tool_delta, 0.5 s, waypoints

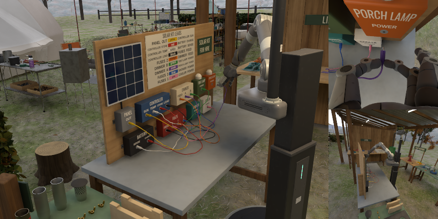R 418 634 2298, -41 87 29, 58 0 81, 6, tips 0 -17 159, 30 93 177, 0 12 161, -30 101 174. Base. Camera 851, -1 33 94, 100 4 0

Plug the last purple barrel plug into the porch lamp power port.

R525501514500501500494t500508495i500501500m500488493r500506496 B500500501
